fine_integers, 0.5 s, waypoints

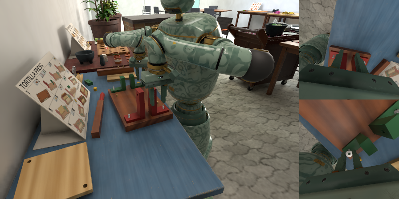R 344 -52 82, 0 0 -100, 82 -58 0, 20. L 442 304 143, 0 0 -100, 99 -11 0, 36. Base. Camera 731 789 483, -40 -76 -51, -88 48 -3
34435,-5195,8209,-27906,-14426,80,1988,44250,30381,14300,-23347,-21005,6,3587,0,0,0

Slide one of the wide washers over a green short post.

34405,-5239,7010,-27902,-14443,89,1698,44261,30385,14294,-23345,-21005,5,3587,-1,8,0
